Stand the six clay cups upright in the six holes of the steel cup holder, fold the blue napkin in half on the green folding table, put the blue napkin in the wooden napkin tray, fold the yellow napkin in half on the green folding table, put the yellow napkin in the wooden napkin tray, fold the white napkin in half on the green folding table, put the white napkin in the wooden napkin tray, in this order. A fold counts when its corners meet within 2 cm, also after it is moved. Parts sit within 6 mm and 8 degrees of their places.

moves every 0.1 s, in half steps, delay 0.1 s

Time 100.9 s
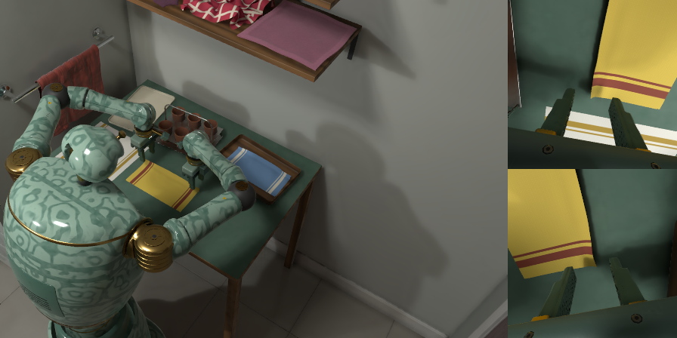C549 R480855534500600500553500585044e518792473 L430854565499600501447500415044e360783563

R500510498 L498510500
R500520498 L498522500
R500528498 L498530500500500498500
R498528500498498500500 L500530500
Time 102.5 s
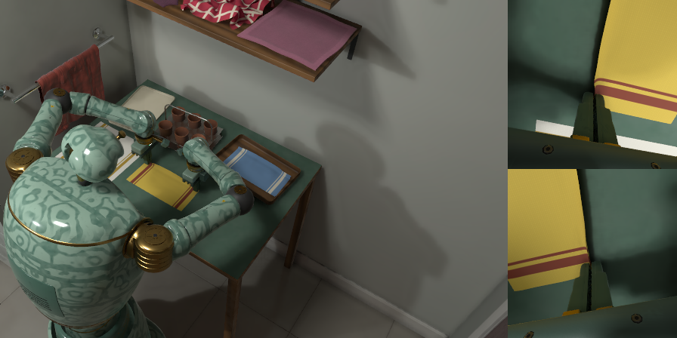C549 R480863534500600500552500586002e517798473 L430863566500600501448501415002e360788563

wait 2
R499476496 L497476495
R496452491500502500500 L496450491500502500500
R492426484 L492424484
R487410476500502500500 L487410476
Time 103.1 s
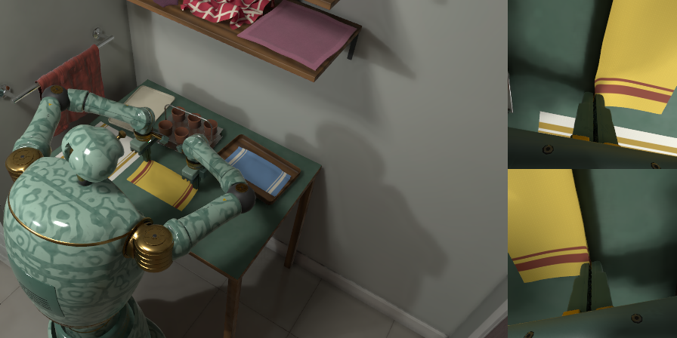C549 R479857533500600500552500585002e518794473 L429856564500600501447501415002e359785563

R482400471 L482402471
R479402468 L481404469
R484422472 L484420474
R489444479 L488444481
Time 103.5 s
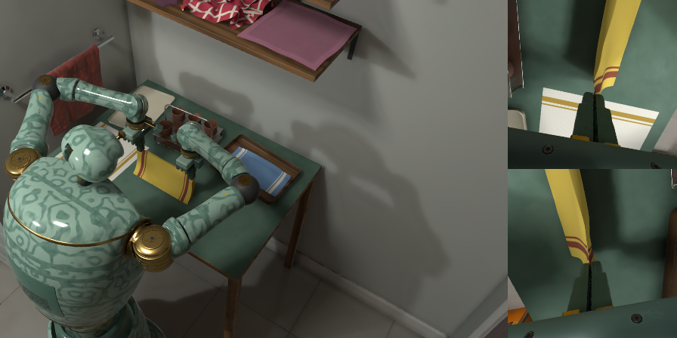C549 R476837527500600501553499585002e521781471 L426836559501600501447501415002e354774562

R494470490 L494472490
L497490495
hold
hold
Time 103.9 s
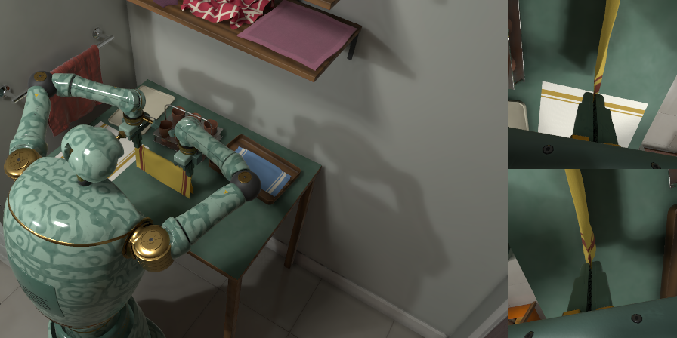C549 R475832525500600500553500585002e521775470 L425831557500600501447500415002e353769561

hold
hold
B501499500
B502496499
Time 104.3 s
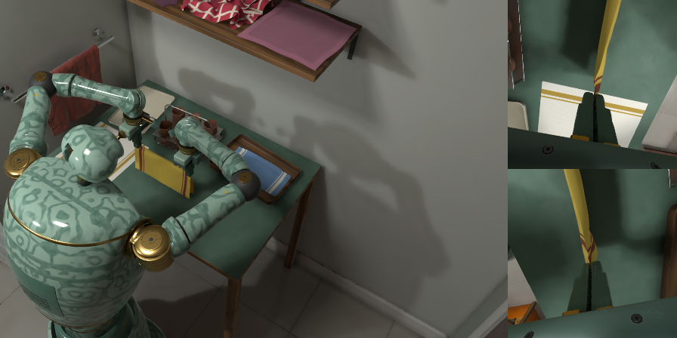C549 R475832526500600500553500585002e521775470 L425831557500600501447500415002e353769561

B505492498
B509487497
B513482496
B515477495
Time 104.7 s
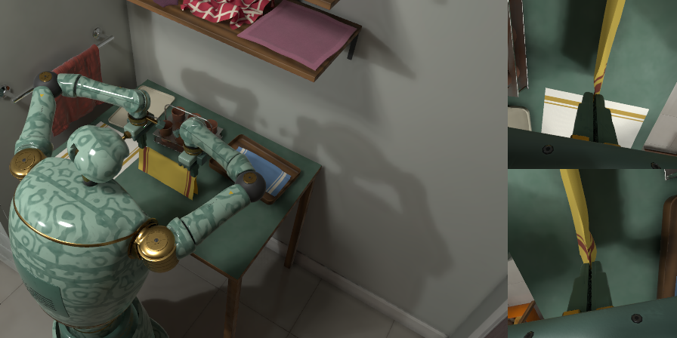C549 R482832525500600500554500584002e527775469 L432831557500600501447501415002e360769561

B517474494
B519472494
B520470493
B520469493
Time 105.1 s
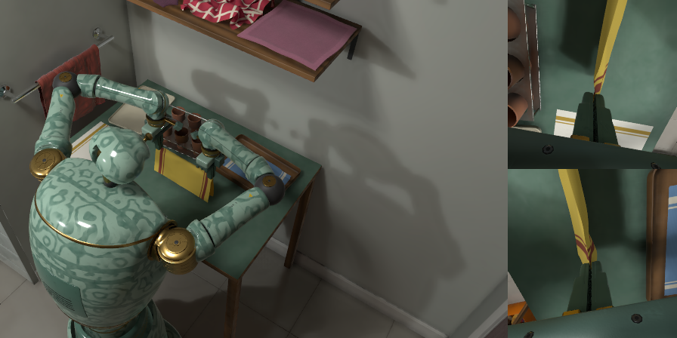C549 R496832524500600500555500584002e538775468 L446831556500600501445501416002e372769562

B521469493
B520470493
B519471494
B517474494
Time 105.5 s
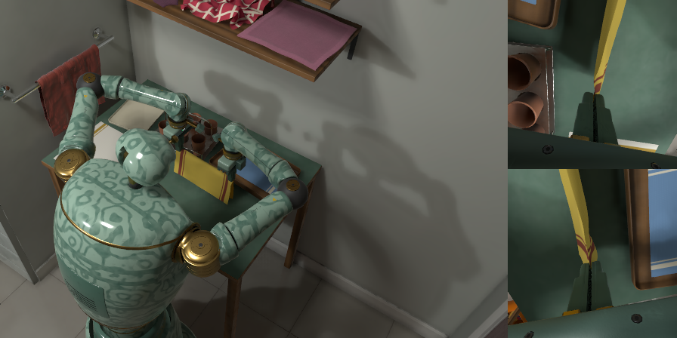C549 R514832522500600500557500582002e555775465 L465831556500600501444500417002e391769563

R499498498 B515477495
B512481496
B510486497
B507491498
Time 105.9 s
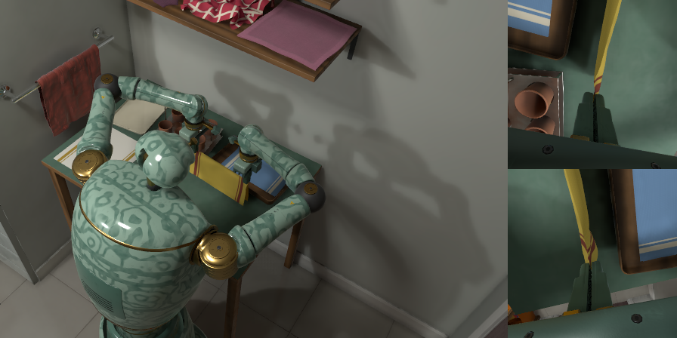C549 R526832520500600500558500582002e567775462 L478831555500600501442500418002e405769563

hold
hold
hold
hold
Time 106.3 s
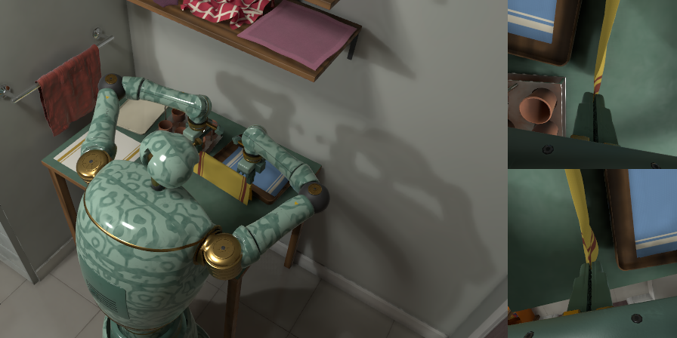C549 R528832520500600500558500581002e570775462 L480831555500600501442500418002e408769563

hold
hold
hold
hold
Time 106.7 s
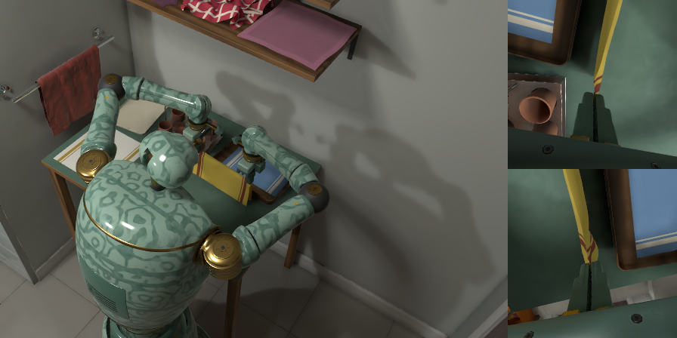C549 R528832520500600500558500581002e570775462 L480831555500600501442500418002e408769563

hold
hold
hold
R518504492500502500500 L520504494500502500500
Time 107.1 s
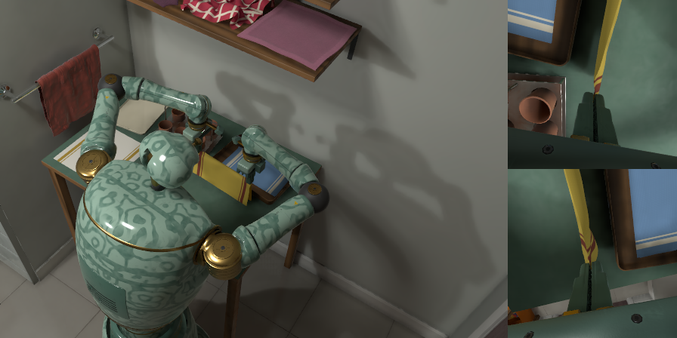C549 R528832520500600500558500581002e570775462 L480831555500600501442500418002e408769563

R540508489 L545508494502504500500
R563514496502504499500 L567514503504504501500
R571518511502504499500 L576516518506504501500
R568516535503504497500 L571518537508502502500
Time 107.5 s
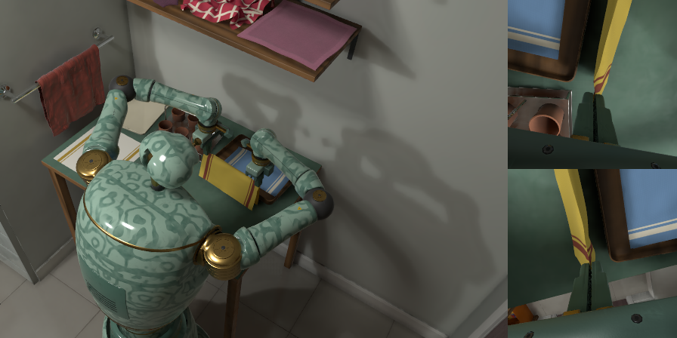C549 R539835520500600501560499580002e574779457 L492834556498600502440501420002e421770563

R560516551505502495500 L561516554508502500500
R550518559505500495500 L551518561508500500500
R543522560505500495500 L545522560511500498500
R540526557507500496500 L542528557511500498500
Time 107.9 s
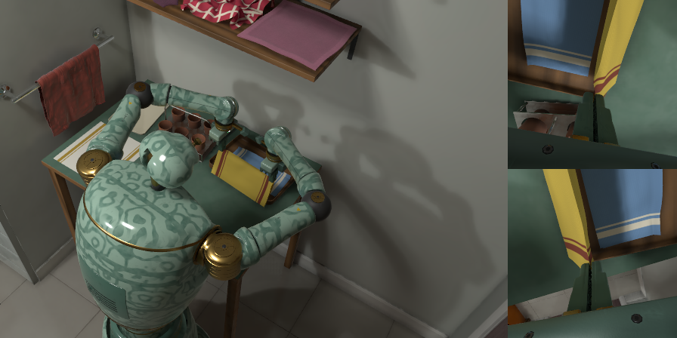C549 R550838530503600502560496580002e573782460 L503837566497600507440504420002e431774561

R537534552507500496500 L539534554511500498500
R534538547507500496500 L534538549509500498500
R532542547507500496500 L533542545509500498500
R531542544507500496500 L531544542509500498500
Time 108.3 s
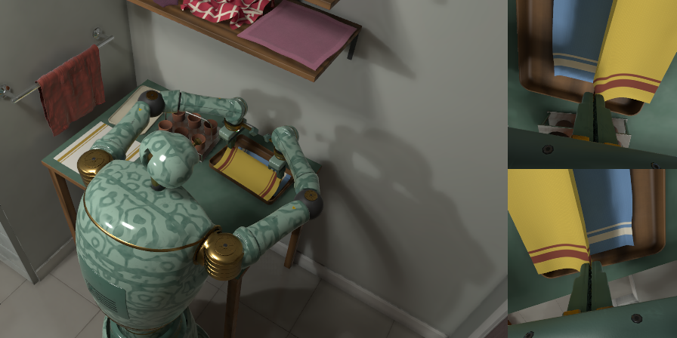C549 R558846541505600506560492579002e569788466 L511845577498599513440509421002e440780559

R529544542507500496500 L531544542509500498500
R526540539507500496500 L526540539509500498500
R521536534 L523536534
R516530526 L518530527504500499500
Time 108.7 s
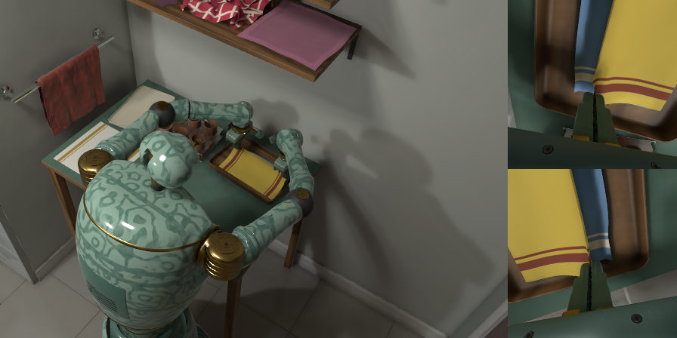C549 R565855549508599510560487579002e563795471 L518854585499598518440513421002e449788555

R511524521 L514526520
R505514512 L505514512
L501504504
hold
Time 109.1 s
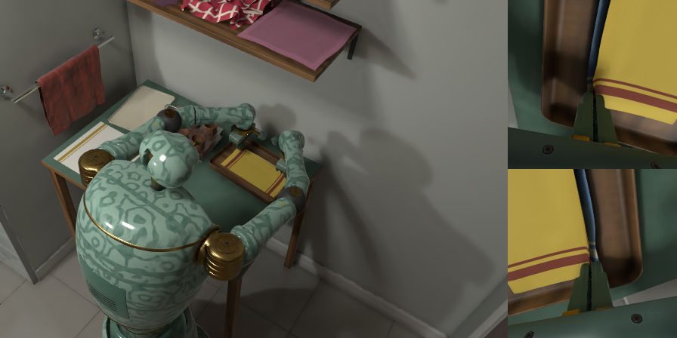C549 R567860553508599511560487579002e558798475 L520859589499598519440514421002e455793551

hold
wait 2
L500496500
hold
hold
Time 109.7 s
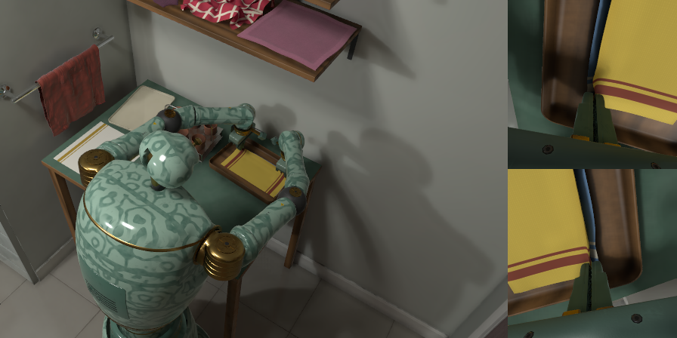C549 R567859553508599511560486579002e558798475 L520859589499598519440514421002e455793550

hold
R505494505500500498518 L505496505500500500518
R508488510500502498523 L508490510500500500523
R506474510 L505476505
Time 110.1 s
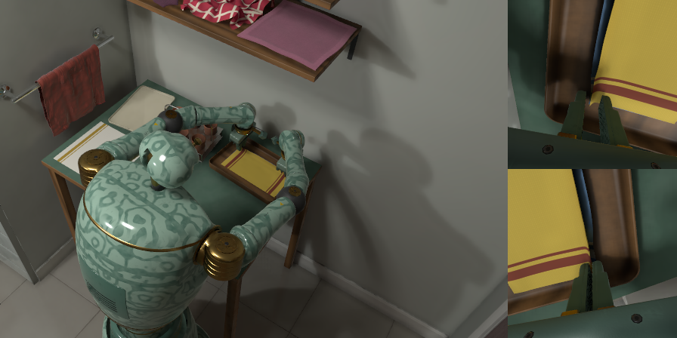C549 R568859554509599511560486579019e558798476 L521858590499598519440514421025e456793550

R500458502500500500504 L500458500500500500504
R489440485 L489440487500500502500
R477432468498500501500 L480430471497500503503e461448526
R463442448495500505500 L465440449495498503500
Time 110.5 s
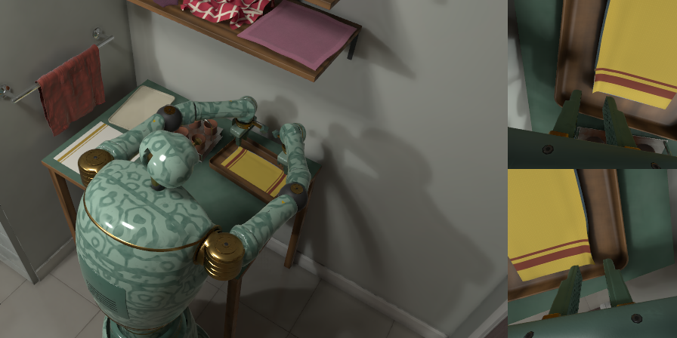C549 R567849553509599511560486579029e559794475 L520849588498598518440513421032e455789550

R451462431495498505504e551472450 L449462428492498500500
R444486417495498505500 L440486414490500500500
R441500410493498504500 L439500410490500500504
R441508410493500504500 L440508408490498500500
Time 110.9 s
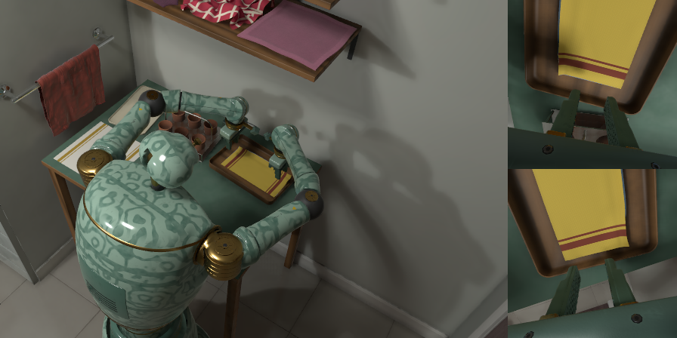C549 R556843538506600508560490580033e569788465 L510842573498599514440510421036e441780558

R441508410493500504504 L438508407488498499500
R439508410493498504500 L438508407488498499500
R439510410493498504500 L438508407490498500503
R441510412493498504500 L441508410490500500500
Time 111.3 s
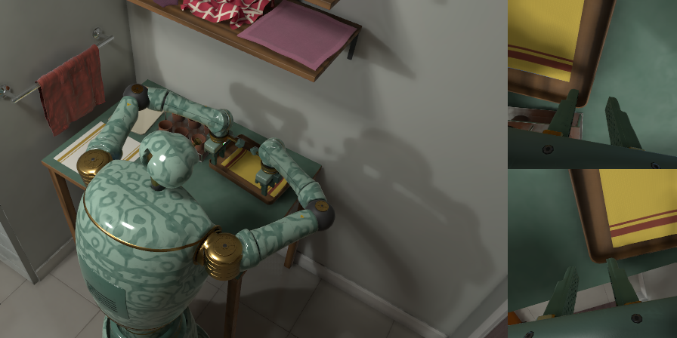C549 R544844520504600504559494580037e576787455 L497844554499600507441505419039e428778563

R445508419495498505503 L444508415490500500500
R456506434495500505500 L454506432492498500500
R468504453495500503500 L468504451494498501500
R483502475 L484502474
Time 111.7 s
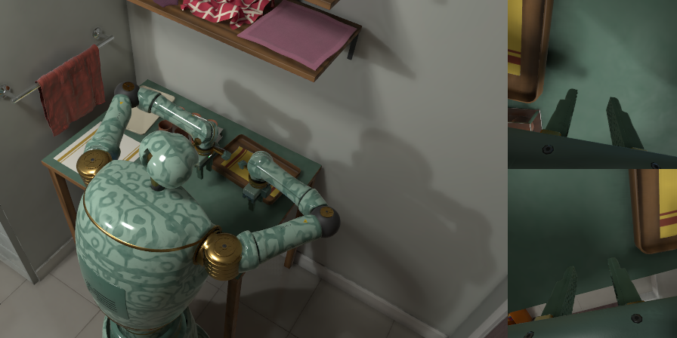C549 R533846504501600501559498581040e579786448 L486845538500600501442501419039e420777564

R494500490
R499500498 L499500498
hold
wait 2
B500501503
